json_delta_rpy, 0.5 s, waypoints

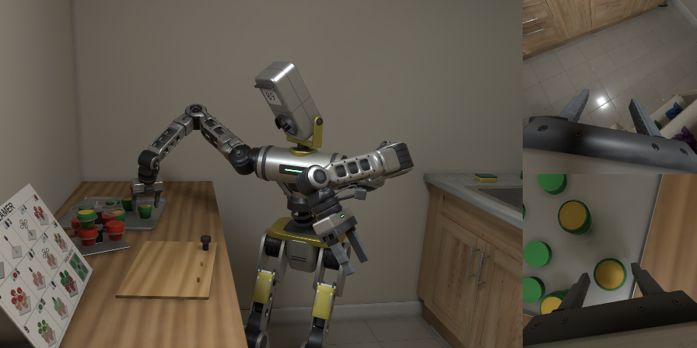R 159 -580 52, -22 -26 -94, -78 63 1, 74. L 572 298 179, 11 58 -81, 98 -19 0, 72. Base. Camera 1516 439 607, -90 -36 -24, -38 92 4

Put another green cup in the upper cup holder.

{"right": {"position": {"x": 0.4, "y": -0.2, "z": 14.4}, "grip": 0.47}}
